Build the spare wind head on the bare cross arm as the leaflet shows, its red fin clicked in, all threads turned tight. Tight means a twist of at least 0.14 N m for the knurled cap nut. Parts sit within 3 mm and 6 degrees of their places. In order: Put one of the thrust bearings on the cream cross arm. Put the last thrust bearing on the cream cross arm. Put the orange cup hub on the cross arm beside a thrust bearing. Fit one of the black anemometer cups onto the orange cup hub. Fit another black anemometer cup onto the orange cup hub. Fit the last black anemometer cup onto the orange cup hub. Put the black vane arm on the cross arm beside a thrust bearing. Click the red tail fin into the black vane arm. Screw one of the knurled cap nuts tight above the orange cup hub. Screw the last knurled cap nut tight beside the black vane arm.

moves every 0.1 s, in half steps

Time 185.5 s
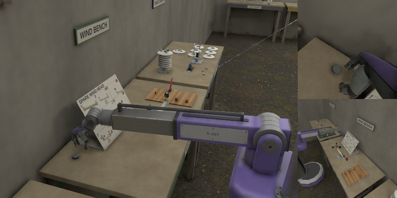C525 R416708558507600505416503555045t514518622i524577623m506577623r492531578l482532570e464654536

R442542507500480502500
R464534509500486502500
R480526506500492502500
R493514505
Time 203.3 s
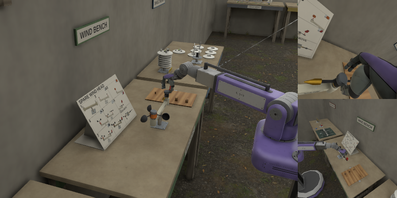C525 R530680676489598514439483577044t509516622i523574623m506575623r492530572l482531563e573636632

Rt506504500i500501500r500501503l500500503
Rm500499500l500500504
Rr500501503l500500504
Rt503503500r500501503l500501502
Rt503504500l500501502
Rl500501502
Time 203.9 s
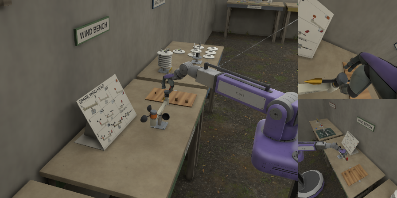C525 R531680676490599514439483577041t514519622i523575623m506574623r492531577l482532569e573636632

Rt503504500
Rt503505500
hold
R496500499
R482500497t503505499
R468500496t503506499
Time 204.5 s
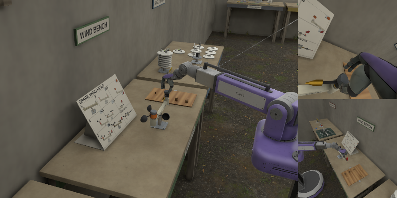C525 R529680676490599513439483577042t515517623i523575623m506574623r492531577l482532569e572636632

R462500507
R466500520t502508499
R480502533t500509499
R494502542t498507499
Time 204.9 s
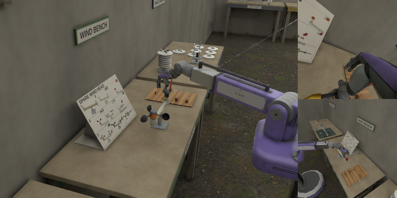C525 R523680679490599513439483577036t520524622i523575623m506574623r492531577l482532569e566636635

R513502539t496504499
R529500532t494501499
R540498514t496497500
R541498498t496494501
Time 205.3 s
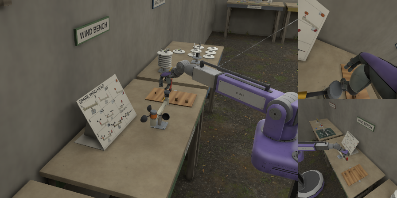C525 R528680685489598514439483577030t516530620i523575623m506574623r492531577l482532569e569637640

R536498480t497492502
R525500466t497489502
R508500459t499488502
R489500459t502488502
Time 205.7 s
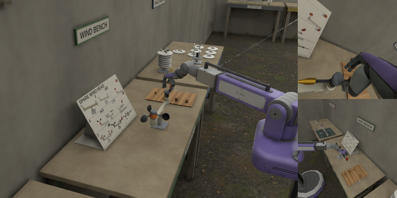C525 R532680679489598514439483577037t510522621i523575623m506574623r492531577l482532569e574636635

R473502470t504490502
R463502483t506493501
R461502501t506498501
R466500518t505503500
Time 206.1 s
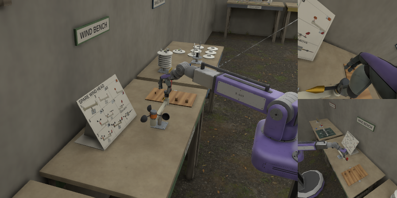C525 R525681676490599514439483577049t516511623i523575623m506574623r492531577l482532569e568637632

R480498533t502505500
R495498540t500508499
R513498539t496511499
R531500532t493511499
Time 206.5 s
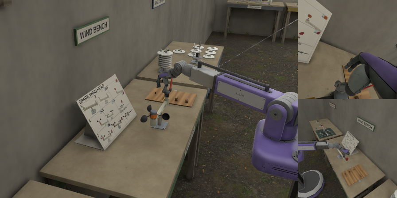C525 R523681683489599513439483578040t527519622i523575623m506574623r492531577l482532569e565637638

R543498518t488508499
R549496501t486500499
R540498481t488495500
R529502467t491490501
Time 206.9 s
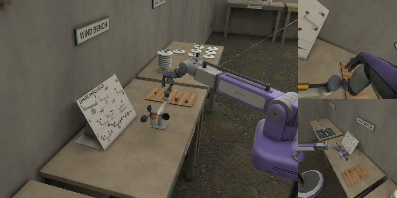C525 R531681683489598514439483577032t512528620i523575623m506574623r492531577l482532569e572637638

R507500461t495491502
R493500462498500498500t499492501
R491504474494500491500t502494502
R497508485489500482500t504496501
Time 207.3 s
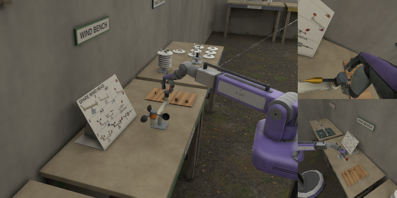C525 R531681676493599511438487578042t509518622i523575623m506574623r492531577l482532569e572636633

R501510494486500477500t505499501
R503508496486500475500t505502500l500500501
R502504498491500484500t504503500r500500501
R502500498495500493500l500501501
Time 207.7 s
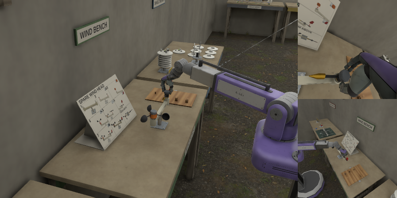C525 R531683675507600504438501578040t515519622i523575623m506574623r492531578l482532570e566634636

hold
hold
R500498500l501500501
hold
hold
R500500500
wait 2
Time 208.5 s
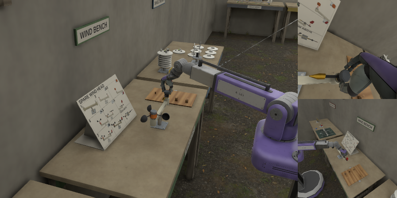C525 R531683675507600503438502578039t515520622i523575623m506574623r492531578l482532571e565634636

hold
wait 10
R502498498500492500500
R504498499500458500500
R504498499500422500500
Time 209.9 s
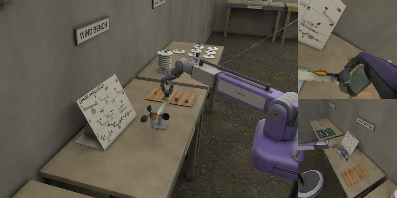C525 R531683675507600504430502571039t515520622i523575623m506574623r492531578l482532571e567634637

R504498501500400500500
R502498500500394500500
R502498498500392502500
R502498498498392502500
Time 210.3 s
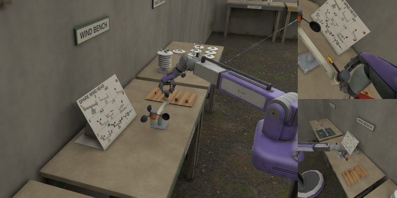C525 R531683675503600508400503500039t515520622i523575623m506574623r492531578l482532571e573634652

R504498501498394502500
R504498501498400500500
R502496500498432500500
hold
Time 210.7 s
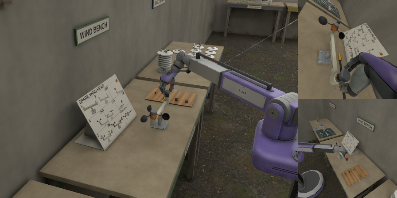C525 R531683675498600508415502447039t515520622i523575623m506574623r492531578l482532571e568633668

hold
hold
Rt500504500i501497500m500496500
R500500500t500505500i501496500m500494500
R500500500500502502500t500505500i500496500
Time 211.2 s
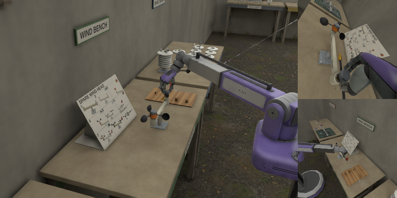C525 R531683675498600507415502447033t515524622i524572623m506570623r492531578l482532571e568633669

Rt500505500i500496500m500494500
R502498498t500500499i500496500m500499500
Rt500502499i500499500m500498499
R502498498500502500500t501514496i499494499m500492497r500499497l500500498
Rt503526491i498489497m500486494r500499496l501499496
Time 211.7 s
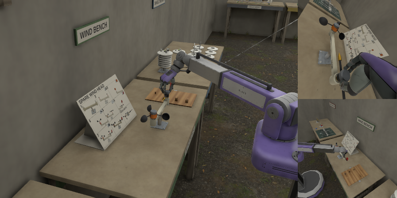C525 R531683675498600507415502448030t515524622i524570623m506569623r492531578l482532570e568634668

Rt504533487i498484496m500482493
R500498498500506500500r500499496l502499496
R500496498500530500500r500499496l502500496
R500498498500556500500m499483493r500499496l502500496
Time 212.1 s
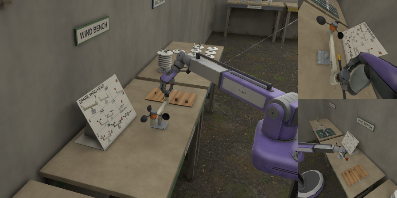C525 R531683675498600507411502455027t515526622i524568623m507568623r492530573l483531565e569634667

R500498498500572500500t504532486r500499496l501499496
R500498498500578500500r500499496l500499496
R500498498502578500500
R500496498502578500500i497485496r500499496l500500497
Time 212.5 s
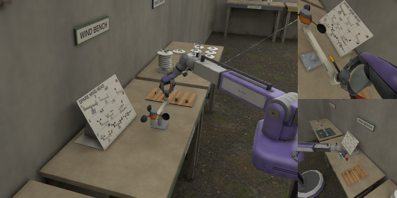C525 R531684675502600506400502504027t515526622i524568623m506568623r492529569l483530560e573634654

R500496500502576500500r500499496
R498498500500578500500
R500498500500578500500r500500497l500501499
R500496500502578500500
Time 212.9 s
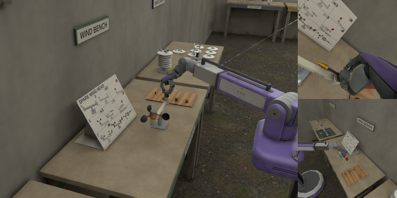C525 R531684675505600504416502554027t515526622i524569623m506568623r492528566l483530558e570634642

R500496500502576498500
R500498500502576498500t505531487i498484496r499501498
R500498502500578500500
R500496502500578500500
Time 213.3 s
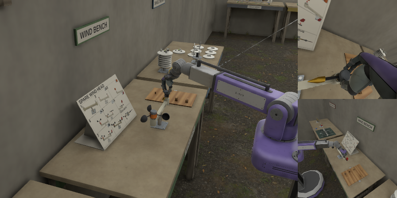C525 R531684675507600501454502589027t515526622i524568623m506568623r492529565l483531557e562634634

R500496502500576498500
R500496502502572498500
R502496500502550498500
R502496500
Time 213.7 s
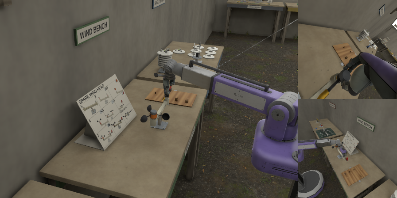C525 R531683675506600498498502600027t511526622i525568622m507568623r492529565l483531557e551634632

Rt510532486i497486496r500500498l501500500
hold
hold
hold
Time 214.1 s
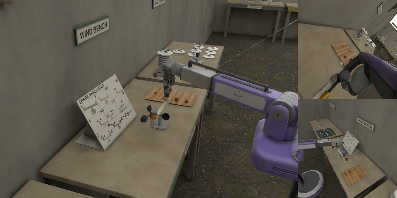C525 R531683675507600498499502600027t511526622i524568622m507568623r492529564l483531556e551634632

Rt511532486
hold
hold
R502496500500532500500t512533486
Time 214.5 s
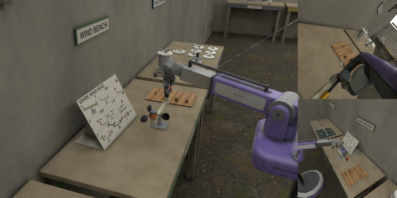C525 R531683675507600498499502600027t512526622i524568622m507568623r492529564l483531556e551634632

R502498502500562500500
R502498502500578500500
R502496502500576500500
R502496500500552500500t515533485
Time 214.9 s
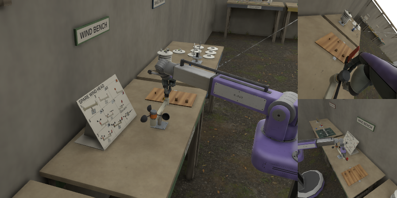C525 R531683675505600495546502589026t507526621i524566622m507568623r492529564l483531556e540634635

hold
Rt521533485m498482493
hold
Rt522534484m498481492
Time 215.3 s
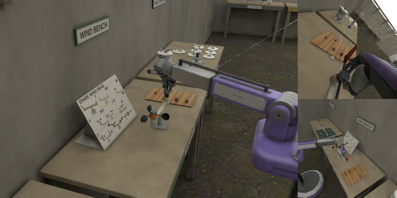C525 R532683675505600495550502587025t508527621i525567622m506566623r492529564l483531556e538634636

Ri497486496m499483493
hold
Ri496484496m500486494
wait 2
Rt512518494i498492498m500493497r500500499
Rt501500500i501500500m500499500r500500501
Rt500499500m500501500r499500500
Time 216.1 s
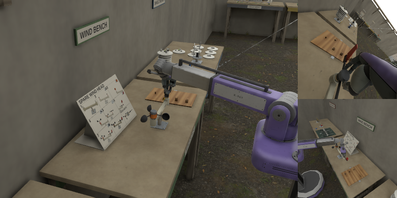C525 R532683675505600495550502586027t508526621i526568623m505566623r492529565l483531556e538634636

R498496502i500501500r500500499
R498486502t502500500m500501500r500500499
R500474500t502500500i500502500
R502460498t502496499i500505500m500504499r500500501l500500501
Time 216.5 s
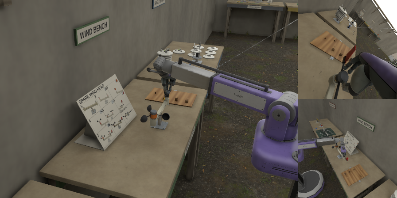C525 R531680675505600495551502586030t509524622i525570623m504568623r492529565l483531556e537632636

R505452495500498500500t503492500i499510501m501508500r499501505l500500502
R508444487502496502500t504490500i499513500m501512500r499501506l499500508
R514438480505494505500t504490501i499514500m501512500l500499508
R519430473507492507500t503492501i499510500m501510500r500502508l500501509
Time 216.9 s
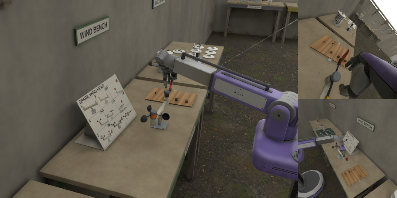C525 R533669673503600497549501587055t513513622i525585623m505581623r491530571l482530563e540623633

R522424472505492507500t502495500r500502507l500501503
R525434474503494505500i499501500r500501504l500501503
R528452479504496503500i500498500r500501502l500501505
R525474484r500500501
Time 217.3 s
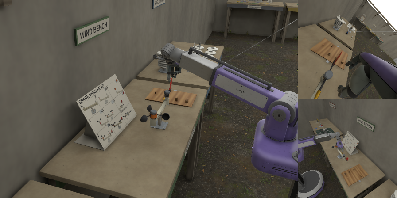C525 R537657668500600500545500589061t515510622i524587623m506585623r492531577l482532568e547613627

R518490489500498500500i500498500
hold
R504500499
hold
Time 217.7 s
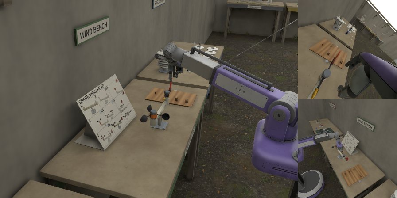C525 R539657667500600500544500590060t515510622i524585623m506585623r492531578l482532570e549612625

hold
hold
hold
hold
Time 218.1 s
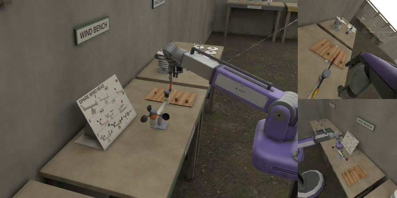C525 R539657667500600500544500590060t515510622i524585623m506585623r492531578l482532570e549612625

hold
hold
hold
hold
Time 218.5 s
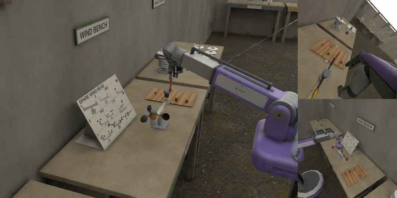C525 R539657667500600500544500590060t515510622i524585623m506585623r492531578l482532570e549612625

done
